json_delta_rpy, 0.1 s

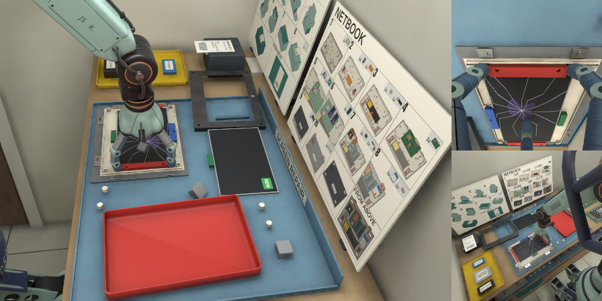R 359 102 33, 2 14 -99, -81 58 6, 118, tips 0 -65 148, 58 35 147, -59 34 146. Base. Camera 297 -645 662, 25 73 -64, 96 -28 6

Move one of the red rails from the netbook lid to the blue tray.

{"arm": {"position": {"x": -0.2, "y": 0.0, "z": 2.1}, "grip": 0.73}}
